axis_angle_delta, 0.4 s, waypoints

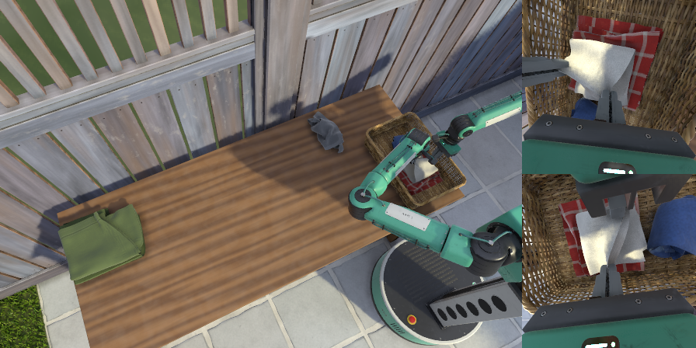R 495 -48 884, -8 25 -97, 100 -1 -9, 3. L 524 47 884, -8 -27 -96, -2 96 -27, 2. Base. Camera 142 994 2326, 39 -19 -90, -44 -90 1

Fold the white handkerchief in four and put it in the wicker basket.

right position: 1.8 0.1 -2.1; rotation: -0.01 1.00 0.03 3.0; gripper: 0.5
left position: 2.0 0.1 -2.0; rotation: 0.35 0.94 -0.02 3.2
base: 0.0 0.0 0.0
